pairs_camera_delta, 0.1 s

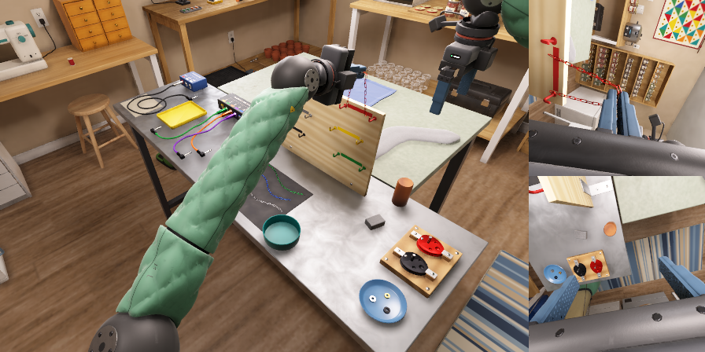R 403 -169 684, 5 74 67, 76 -46 46, 110. L 211 -234 707, 75 -28 61, 13 -83 -54, 4. Camera 687, -5 -74 -67

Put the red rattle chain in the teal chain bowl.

R: position x=+0 y=+0 z=+0 rotation rx=+0.1 ry=+0.0 rz=+0.0 | L: position x=-21 y=-5 z=-29 rotation rx=-5.9 ry=-4.4 rz=+5.3 grip=-3
